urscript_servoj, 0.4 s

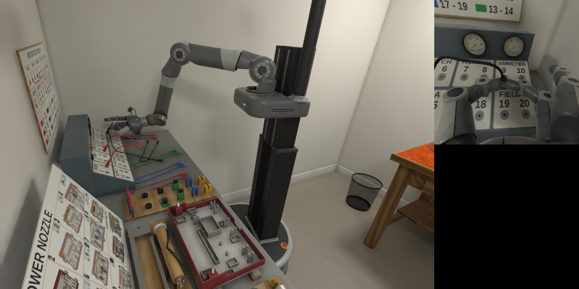R joints 24 78 -7 85 -13 -81 127, 802 -225 113, 97 13 -19, 14 -99 2, 3, tips 0 -20 159, 30 95 176, 0 7 161, -30 95 177. Torso joints 919. Base. Camera 566 1036 609, -26 -87 -43, -96 26 6
servoj([0.4102, 1.3566, -0.1173, 1.4919, -0.2215, -1.4159, 2.2211])
rq_move(249)
set_thumb([0.000, -0.020, 0.159])
set_index([0.030, 0.095, 0.176])
set_middle([0.000, 0.007, 0.161])
set_ring([-0.030, 0.095, 0.177])
set_torso([0.919])
set_base([0.000, 0.000, 0.0000])

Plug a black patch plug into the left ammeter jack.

servoj([0.3938, 1.3439, -0.1175, 1.4709, -0.2285, -1.3760, 2.2255])
rq_move(255)
set_thumb([0.000, -0.004, 0.149])
set_middle([0.000, -0.017, 0.144])
set_base([0.000, 0.000, 0.0003])
